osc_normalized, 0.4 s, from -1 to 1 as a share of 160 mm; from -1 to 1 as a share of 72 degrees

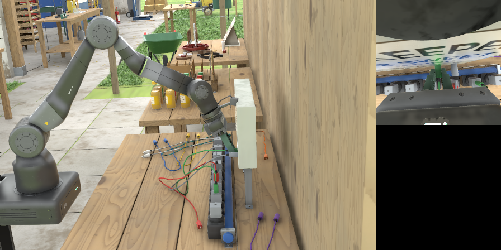R 735 48 199, 42 -1 -91, -2 -100 0, 15. Base. Camera 742 -1509 794, -9 95 -31, 100 7 -7

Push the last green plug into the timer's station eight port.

[-0.005, 0.001, 0.005, 0.000, 0.000, 0.000, 0.50, 0.000, 0.000, 0.000]
